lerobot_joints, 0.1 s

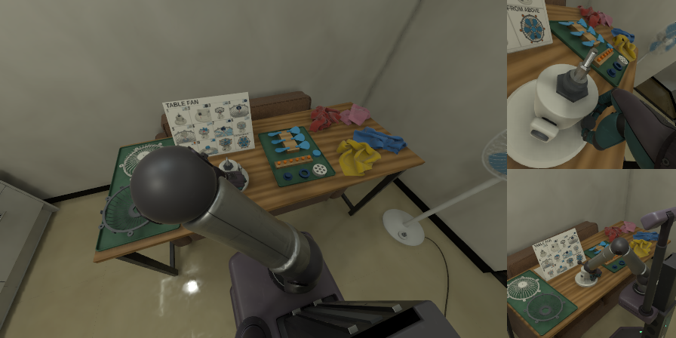R joints -63 37 -39 115 -20 44 127, 435 88 49, 10 2 -99, 15 -99 0, 21, tips 15 28 124, 23 64 126, 6 64 125, -10 43 56, -22 42 51. Torso joints 628. Base. Camera 13 133 706, 59 -18 -79, -30 -95 0
{"j1.pos": -63.2, "j2.pos": 37.2, "j3.pos": -39.1, "j4.pos": 115.3, "j5.pos": -20.2, "j6.pos": 44.5, "j7.pos": 127.4, "grip.pos": 22, "thumb_x.pos": 15.3, "thumb_y.pos": 28.0, "thumb_z.pos": 124.1, "index_x.pos": 23.4, "index_y.pos": 64.1, "index_z.pos": 125.7, "middle_x.pos": 6.2, "middle_y.pos": 63.9, "middle_z.pos": 125.0, "ring_x.pos": -10.0, "ring_y.pos": 42.9, "ring_z.pos": 55.8, "little_x.pos": -22.0, "little_y.pos": 42.2, "little_z.pos": 50.5, "t1.pos": 627.8, "forward.pos": 0.0, "left.pos": 0.0, "turn_left.pos": 0.0}

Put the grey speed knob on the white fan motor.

{"j1.pos": -63.1, "j2.pos": 37.9, "j3.pos": -38.8, "j4.pos": 115.3, "j5.pos": -19.9, "j6.pos": 43.9, "j7.pos": 127.7, "grip.pos": 7, "thumb_x.pos": 16.1, "thumb_y.pos": 39.2, "thumb_z.pos": 121.3, "index_x.pos": 22.5, "index_y.pos": 58.3, "index_z.pos": 124.2, "middle_x.pos": 6.0, "middle_y.pos": 58.4, "middle_z.pos": 123.1, "ring_x.pos": -10.1, "ring_y.pos": 43.2, "ring_z.pos": 55.7, "little_x.pos": -21.7, "little_y.pos": 42.2, "little_z.pos": 50.5, "t1.pos": 627.8, "forward.pos": -0.1, "left.pos": -0.2, "turn_left.pos": 0.0}
